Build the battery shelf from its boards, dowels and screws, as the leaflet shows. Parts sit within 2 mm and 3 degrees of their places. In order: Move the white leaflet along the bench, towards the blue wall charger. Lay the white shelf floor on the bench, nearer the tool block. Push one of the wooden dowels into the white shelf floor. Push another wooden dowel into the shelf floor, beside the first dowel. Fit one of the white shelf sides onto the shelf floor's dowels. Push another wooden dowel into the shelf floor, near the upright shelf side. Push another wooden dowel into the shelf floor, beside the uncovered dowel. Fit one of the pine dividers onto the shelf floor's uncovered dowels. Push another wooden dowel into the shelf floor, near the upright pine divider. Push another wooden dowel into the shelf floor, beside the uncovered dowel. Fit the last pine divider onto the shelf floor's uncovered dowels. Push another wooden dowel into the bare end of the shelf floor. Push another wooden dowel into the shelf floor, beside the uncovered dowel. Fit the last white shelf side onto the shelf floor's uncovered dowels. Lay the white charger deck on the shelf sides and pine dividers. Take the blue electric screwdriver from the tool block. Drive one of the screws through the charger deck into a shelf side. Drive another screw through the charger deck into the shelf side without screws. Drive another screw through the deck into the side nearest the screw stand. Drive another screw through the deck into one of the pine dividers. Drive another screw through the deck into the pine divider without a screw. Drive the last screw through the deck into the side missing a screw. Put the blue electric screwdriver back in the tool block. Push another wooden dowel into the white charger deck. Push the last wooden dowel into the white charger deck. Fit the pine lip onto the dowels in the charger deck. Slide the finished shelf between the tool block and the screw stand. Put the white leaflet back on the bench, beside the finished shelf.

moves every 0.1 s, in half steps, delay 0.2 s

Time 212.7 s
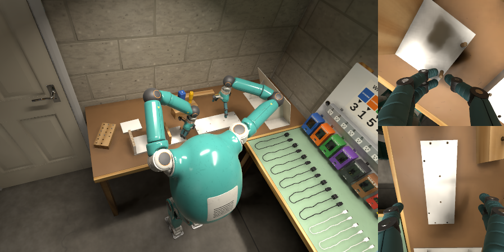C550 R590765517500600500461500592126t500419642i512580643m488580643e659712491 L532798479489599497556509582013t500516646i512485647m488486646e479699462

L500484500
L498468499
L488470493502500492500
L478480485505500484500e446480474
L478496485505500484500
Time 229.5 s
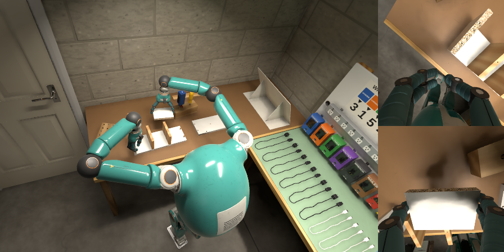C550 R492772505497599489597506523126t500431647i512575646m488573646e566717496 L460765428500600500549500587013t500516645i512485647m488486646e429702360

hold
hold
R500486500500484500500
R500472500500468500500
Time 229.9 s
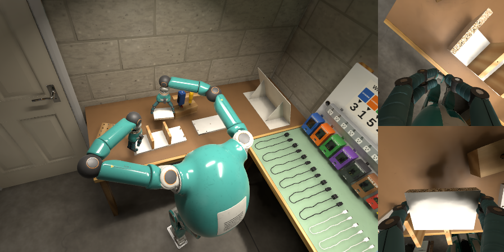C550 R492772505497599489597506523126t500431647i512575646m488573646e566717496 L460765428500600500549500587013t500516645i512485647m488486646e429702360

R498462499500456500500t500525505i500489504m500479506
R502462497501450498500
R510464492511450505500
R519470491520454514500
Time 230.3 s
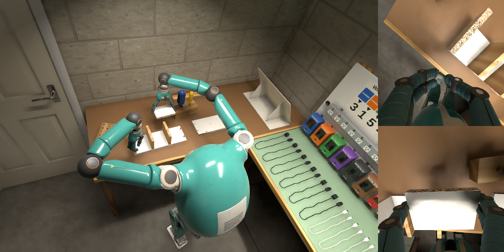C550 R492766505500599488588506547126t500431648i512575646m488574646e565715495 L460765428500600500549500587013t500516645i512485647m488486646e429702360

R527478489522456520500
R532488486523458523500e585480528
R534496482521460527500
R534498482519460528500
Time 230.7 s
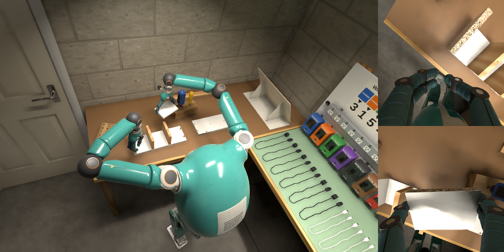C550 R497760503488599503563505577126t500432648i512575646m488574646e578710499 L460765428500600500549500587013t500516645i512485647m488486646e429702360

R536498484517458529500t500524504i500489503m500477506
R536500484515458530500 L503500502
R536502484512458532500 L517500517500502500500
R535502485509458533500 L536498535500506500500
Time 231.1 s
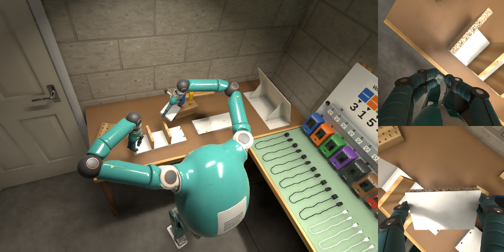C550 R504760500464593510535504593126t500432648i512575646m488574646e599712504 L461765428500600500549500587013t500516645i512485647m488486646e429702360

R535502488506460533500 L559496556500510500500
R535502488503460534500e598532493 L573496570500512500500e524462602
R535502488500458534500e592534486 L578496577500512500500e535460607
R535504488498458535500e585540484 L578496574500512500500e540468603
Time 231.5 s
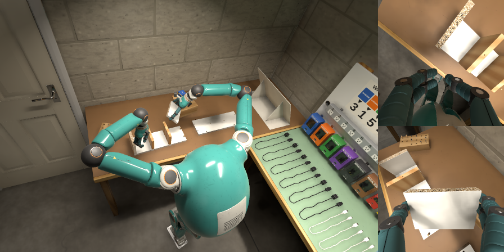C550 R511760497440580500505503600126t500432648i512575645m488574646e620719504 L472764439500600500555500584013t500516645i512485647m488486646e432696377

R535510488495458535500 L578498574500510500500e544480601
R531512490493460534500 L578496574501512498500e548486595
R527524492492462536500 L576496573501512498500e555490589
R525530493490466539500 L578494574503512500500e561490584
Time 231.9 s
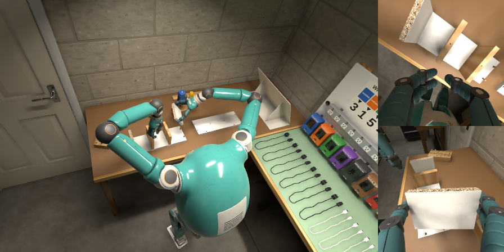C550 R518761493425562477473504596126t500432648i512575645m488574646e636729501 L489763455500600499562501578013t500516645i512485647m488486646e442691399

R527540489485478543500 L576496573503512500500
R529542486482492546500e545588470 L571496569500510500500
R533548484482500543500 L571496566500510500500
R534550482483500542500i500490504m500476506 L569496565503512500500
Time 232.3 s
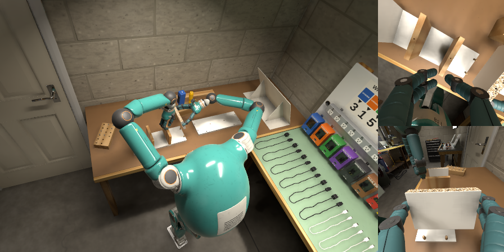C550 R523768491415532459457502590126t500432648i512575645m488574646e646747496 L505762471500600499568501573013t500516645i512485647m488486646e456690417

R531548483488500528500e529606452 L555498553501508498500
R525538488495502511500e522568462 L536498535500506500500
R514520490e512530479 L517498517
R505508493e503510492 L505500506
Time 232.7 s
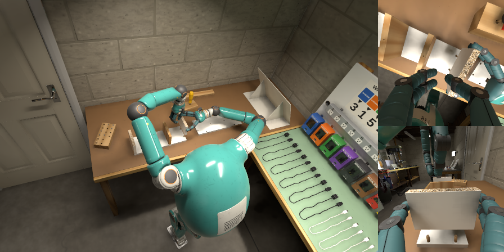C550 R529776489410511458458501591126t500432648i512575646m488574646e652763489 L516762482500600499573500569013t500516645i512485647m488486646e466692426

R500500497500498500500e500500500
hold
hold
hold
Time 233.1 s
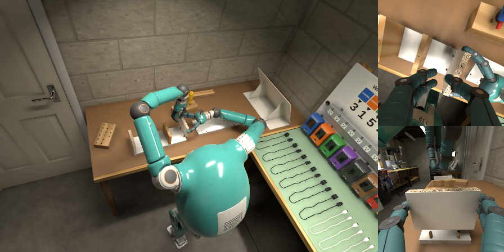C550 R531778487410510458458501591126t500432648i512575646m488574646e653767486 L518762483500600500573500568013t500516645i512485647m488486646e468693429

R500500500
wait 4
Ri500491503m500475506
R500498500
hold
hold
hold
R498508499500500503500
R498518499499500504500e496530488
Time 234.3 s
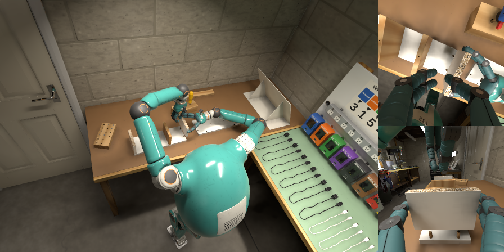C550 R531778488410510458458501591126t500432648i512575646m488574646e653767486 L518762483500600500573500568013t500516645i512485647m488486646e468693429

R500520500498500506500e496538485
R500518500e496534485 L503502500
R498516499e496528488 L508512503
R498508499e497518491 L514520505
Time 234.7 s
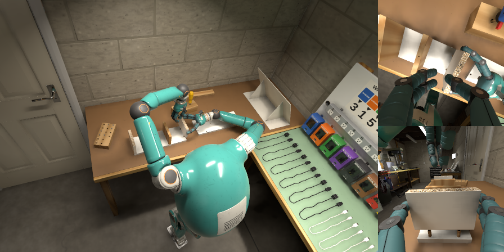C550 R530782487410507458458500591126t500432648i512575646m488574646e652774483 L518762483500600500573500568013t500516645i512485647m488486646e468693429

R500510500e497516493 L517528507
R500508503e497516493 L519526508
R500508500e497516493 L517526507
R500506500e499514492 L515520506
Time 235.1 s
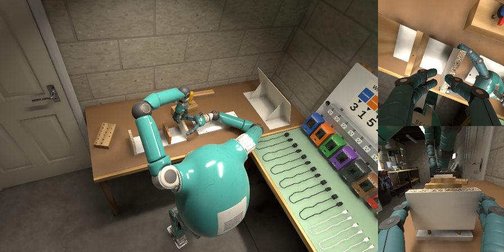C550 R530784488410507458458500591126t500432648i512575646m488574646e651778482 L521767484500600499573501568013t500516645i512485647m488486646e471695432

Re499510494 L509514504
hold
hold
hold
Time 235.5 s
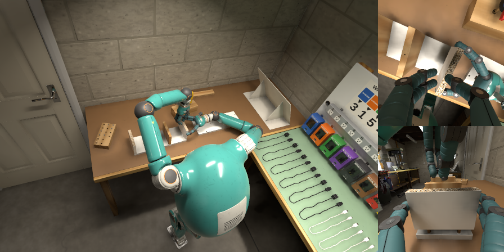C550 R530784488409507458458500591126t500432648i512575645m488574646e651780481 L523770485500600500573500568013t500516645i512485647m488486646e473696433

hold
L502510501
L500522503501498498500
Ri500492503m500474507 L500524503
L500518503
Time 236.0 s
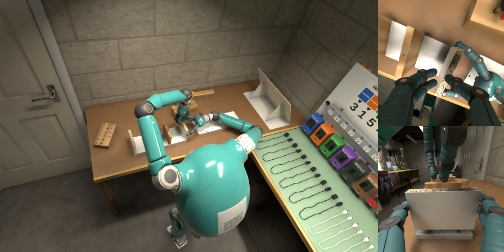C550 R530784488409507458458500591126t500432648i512575645m488574646e651780481 L524772486500600500573500568013t500516645i512485647m488486646e472698434

L500518500
Rt500518504i500494503m500480506 L500516500
Rt500506502i500498501m500493503 L498516499
Rt500499500i500501500m500501500
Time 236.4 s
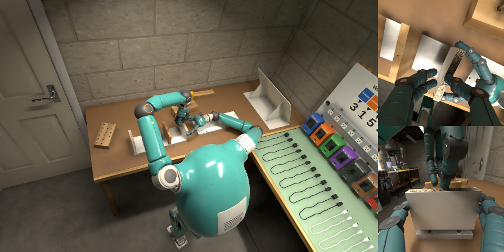C550 R530784488409507458458500591126t500432648i512576645m488575646e651780481 L524775486501600501573499569012t500515644i512485647m488486646e472699434

Rt500498499i500501498m500502499 L497512498t500503502
Rt500497499i500503498m500502499
Rm500501499 Lt500504503
hold
Ri500499501
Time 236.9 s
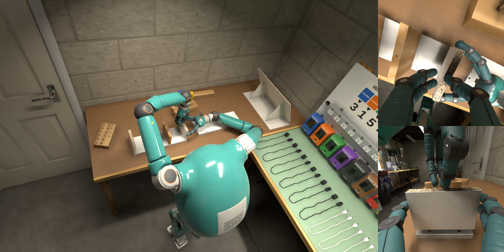C550 R530785487410507458458500591126t500428647i512579643m488578645e651780481 L524775486501600501573498569012t500514645i512485647m488486646e472699434

Ri500497502 Lt500505502
hold
Ri500498501
Lt500505502
Ri500498501
Lt500506503
Ri500497501
hold
Lt500506502
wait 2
Lt500506502
Ri500497501
hold
Lt500507503
hold
Ri500497501
hold
R500498500
R499480502504502501500
R498462503510502500500
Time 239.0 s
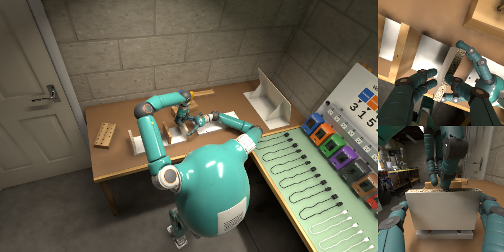C550 R530784488410507458458500591126t500428647i512577645m488578644e651780481 L524775486501600501573498569013t500516645i512485647m488486646e472699434

R498450503513502499500
R497448505514502498500
R497454505511500498500t500497499i500501500e503456519
R497464505508500499500t500497498i500502499 Lt500507502
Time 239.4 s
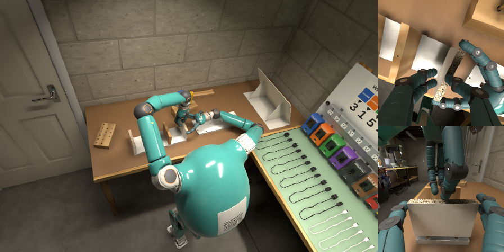C550 R530776488409511460459494591126t500428647i512575645m488578644e652773484 L524775486501600501573498569014t500516646i512485647m488486646e472699434

R498480503t500495498i500503499
Rt500496498
hold
Rt500505500i500498501m500495502
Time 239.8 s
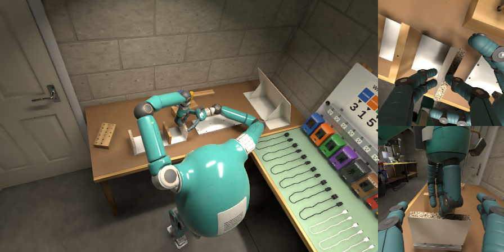C550 R529770488409514461459489591126t500423645i512577645m488578644e652768486 L524775486501600501573498569014t500516645i512485647m488486646e472699434

Rt500514501i500490502m500487502
R502500501t500514501m500488502
Rt500512500i500489501m500488500
Rt500507500i500487500m500488500
R499500502t500505500i500488500m500488500
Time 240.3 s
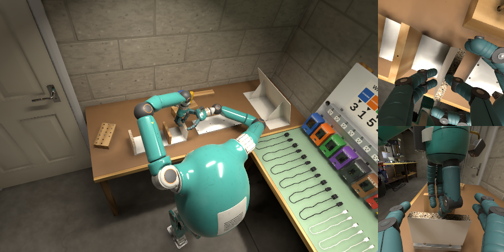C550 R530770488409514461459489591115t500435645i512568646m488566647e653768486 L524775486501600501573498569014t500516645i512485647m488486646e472699434

Rt500504500i500490500m500495500
Rt500504500m500495500 Lt500506503
Rt500502500i500499500m500499500
Rt500500501i500494500m500493500
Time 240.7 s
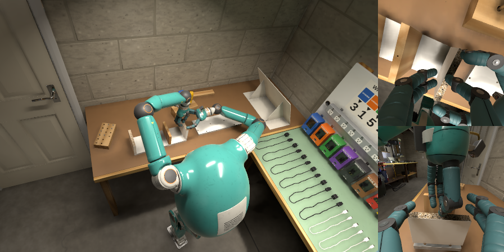C550 R529770488409514461459489591096t500442646i512555646m488555647e653768486 L524775486501600501573498569014t500516645i512485647m488486646e472699434

Rt500499500i500499500m500499500
Rt500503500i500496500m500496500
Ri500501500m500502500
hold
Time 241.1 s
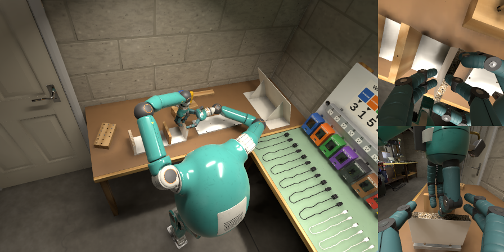C550 R529770488409514461459489591091t500443646i512552647m488552647e653768486 L524775486501600501573498569013t500516645i512485647m488486646e472699434

Rt500501500m500502500
R499498502
Lt500506503
Lt500505502
R502500501
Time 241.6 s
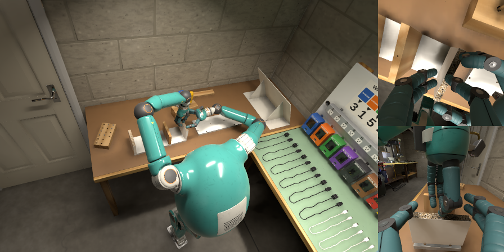C550 R529769488409514461459489591089t500446646i512552647m488553647e652768486 L524775486501600501573498569013t500516645i512485647m488486646e472699434

R502498501
hold
R499506502
R499516502
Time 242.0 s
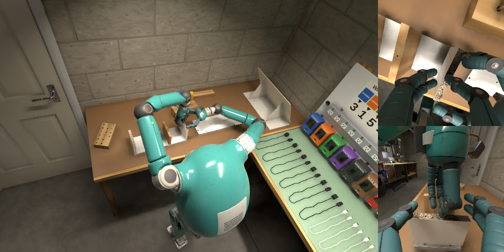C550 R530769488409514461459489591090t500446646i512552647m488553647e653767486 L524775486501600501573498569013t500516645i512485647m488486646e472699434

R499520502
R500520500 L498514499
R500520500 L498520499
R499518502 L498524499
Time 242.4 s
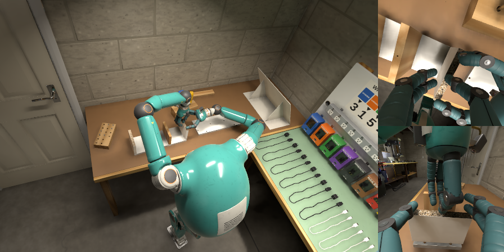C550 R529772488409514461459489591090t500446646i512552647m488553647e652769486 L524775486501600501573498569013t500516645i512485647m488486646e472699434

R499518502 L498530499t500506502
R500522503 L498532499
R500526503 L497534498
R500528503 L497536498
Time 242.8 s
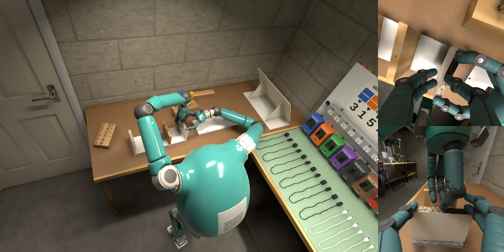C550 R529775488409513460459490591089t500446646i512552647m488553647e652772484 L524776486502600502573497569012t500514644i512485647m488486646e472699434

R500524503504500498500 L497534498495500504500t500508504
Lt500509504
Rt500498499
R499520504 Lt500510505
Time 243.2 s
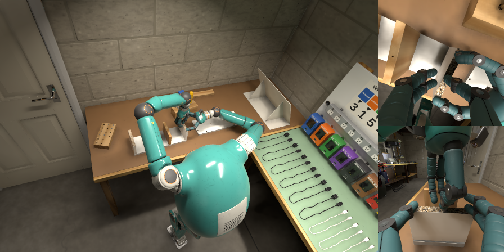C550 R530776488409512460459491591089t500447645i512552647m488554646e652773484 L524777486501600502572497569011t500514643i512485647m488486646e472700435

R499522504m500498500 L495530497
R499526504498502496500t500498500 L495538497
R500532503493502493500 L495548497t500510506
R500532503m500498501 L495552497t500511506
R500532503t500498500 L493550495t500512506
R498502506498500499500t500497500m500497501 L497502505500500500500t500514506m500499501
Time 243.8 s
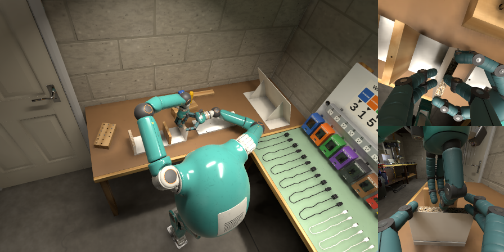C550 R529777488409512461460492591089t500447645i512552647m488554646e652774484 L524778487502600503572496569010t500512643i512485647m488486646e472701435

hold
Rm500497500 L501504506499500502500t500512504m500499500
Rm500499500 Lt500501500
Lt500499499
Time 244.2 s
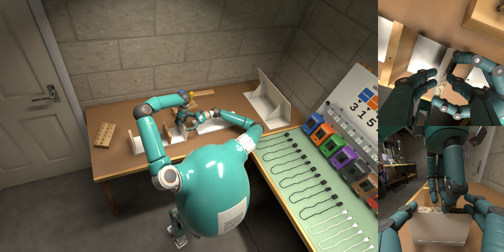C550 R529777489409512461460492591091t500444645i512552647m488551647e652774484 L524778487503600504572495569020t500522648i512485647m488485647e471701435

Rt500500501 L496502499t500496498
R500506500t500501501 L493498495495500504500t500495498
R501508498501500498500m500501500 L492496490491502506500t500494498
R501510498 Lt500493498
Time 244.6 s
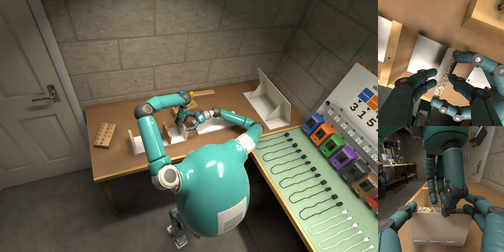C550 R529777489409512461460492591091t500444645i512552647m488551647e652774484 L524778487502600503572496569021t500523648i512485647m488485646e471701435

R500512500501500498500t500501500
R500514500t500501500 Lt500498499
R500516500501500498500 L499504502
R500518500 L499512502
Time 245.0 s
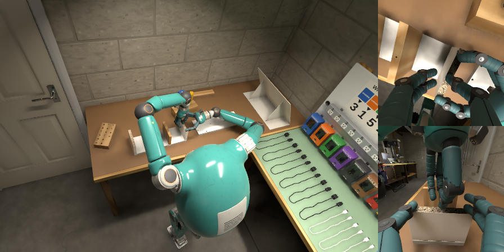C550 R529777488409513461460491591090t500445646i512552647m488553647e652774484 L523777486500600500573501568014t500516646i512485647m488485646e472700435

R502520501504500498500t500501499 L499520502
R502522501 L499524502
R500526503502500497500 L497532500t500502501
R500526503496500495500 L496538499t500504502
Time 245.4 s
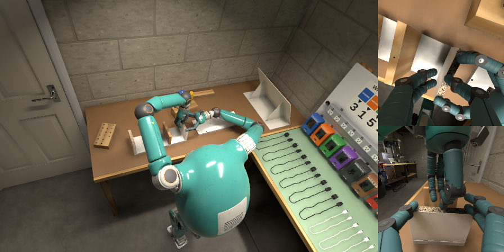C550 R529777488409513461460491591089t500447645i512552647m488554647e652774484 L524778486500600501573499568012t500514644i512485647m488485646e472701435

R502526504493500493500t500499500 L495542497t500506504
R502528504493500493500 L493546495
R502530504497500493500t500498500 L492548494t500509506
R498502506500500500500m500497501 L498502506500500500500t500513507i500499500m500499500
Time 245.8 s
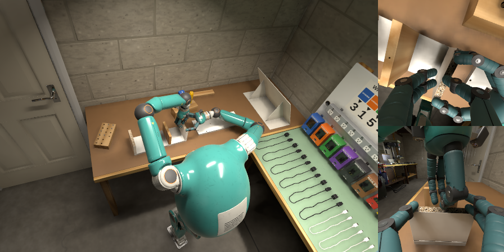C550 R529777488409512461460492591089t500447645i512552647m488555646e652774484 L524779487502600503573497568008t500510641i512485647m488485646e472701436

Rm500496501 L497502505t500515508
Rt500498500 Lt500515507
Lt500513505i500499500
Rt500500501m500499500
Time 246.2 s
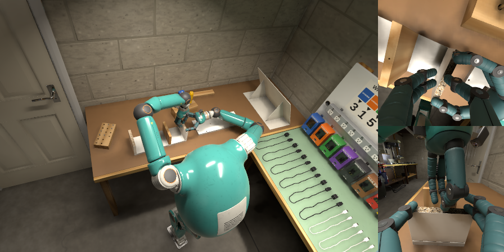C550 R529777488409512461460491591090t500445645i512552647m488552647e652775484 L524778487503600503573496568013t500515645i512484647m488484646e471701435

Lt500510503i500501500m500501500
R499506502 L500512500496500502500t500509503
R500510500 L499508494492500504500t500508502
R500512500 L497508493492500504500
R500512500501500498500t500501500
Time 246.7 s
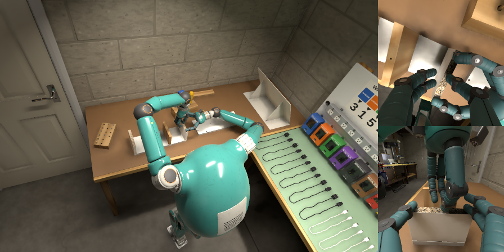C550 R529777488409512461460492591090t500445646i512552647m488552647e652775483 L524777487501600502573497569017t500518647i512484647m488484646e472701435

R499514502m500500499 Lt500503501
R499518502 Lt500502500
R500520503502500497500 L501516498t500501500
R500522503 L501524498t500499500
